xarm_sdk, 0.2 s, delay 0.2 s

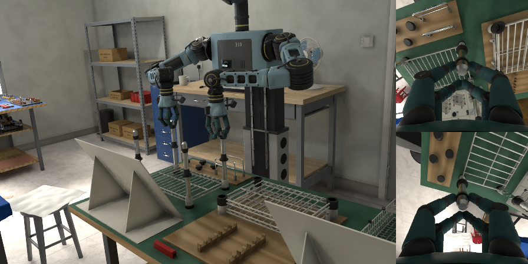R 385 -170 231, 0 0 -100, 96 28 0, 18, tips 18 -16 131, 19 18 132, -19 7 128, -19 -3 127. L 406 139 230, 0 0 -100, 28 96 0, 18, tips 19 17 130, 19 -17 130, -19 -5 126, -19 5 126. Base. Camera 1423 1076 627, -67 -69 -26, -70 71 -7
right.set_servo_cartesian([384.8, -170.5, 231.1, 179.9, -0.1, 106.2])
right.set_gripper_position(137)
right.move_thumb(17.6, -16.2, 131.0)
right.move_index(18.6, 18.0, 131.7)
right.move_middle(-18.6, 7.0, 127.8)
right.move_ring(-18.6, -3.2, 127.1)
left.set_servo_cartesian([406.1, 139.3, 230.1, 179.8, 0.2, 163.7])
left.set_gripper_position(134)
left.move_thumb(18.7, 17.2, 130.0)
left.move_index(18.6, -16.7, 129.8)
left.move_middle(-18.6, -5.1, 126.1)
left.move_ring(-18.6, 4.9, 126.0)
base.move(0.0, 0.0, 0.0)

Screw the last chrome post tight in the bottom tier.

right.set_servo_cartesian([382.3, -172.0, 230.5, 180.0, -0.1, 100.5])
right.set_gripper_position(24)
right.move_thumb(18.0, 6.0, 120.7)
right.move_index(20.6, -17.0, 111.7)
right.move_middle(-18.6, -13.6, 115.7)
right.move_ring(-18.6, 16.3, 114.6)
left.set_servo_cartesian([403.8, 137.9, 230.6, 180.0, 0.1, 157.4])
left.set_gripper_position(16)
left.move_thumb(18.2, -5.8, 119.4)
left.move_index(22.6, 19.5, 107.0)
left.move_middle(-18.6, 16.9, 111.4)
left.move_ring(-18.6, -16.7, 111.2)
base.move(0.0, 0.1, 0.0)
